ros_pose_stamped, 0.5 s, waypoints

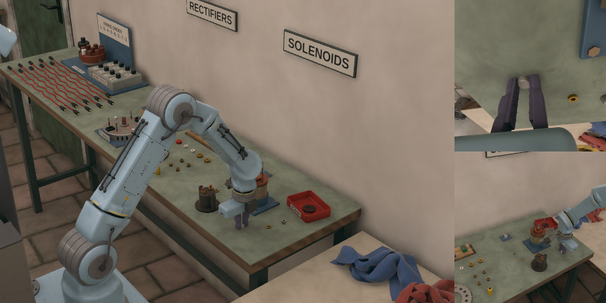R 549 10 14, 0 0 -100, 100 0 0, 15. Camera -399 -1164 1080, 53 70 -48, 79 -61 -1
pose: {position: {x: 0.5487, y: 0.0096, z: 0.0137}, orientation: {x: -0.707, y: -0.707, z: 0.003, w: 0.000}}
gripper: {position: 0.0149}

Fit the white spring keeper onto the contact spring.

pose: {position: {x: 0.6287, y: 0.0630, z: 0.1816}, orientation: {x: -0.706, y: -0.708, z: 0.003, w: 0.000}}
gripper: {position: 0.0003}
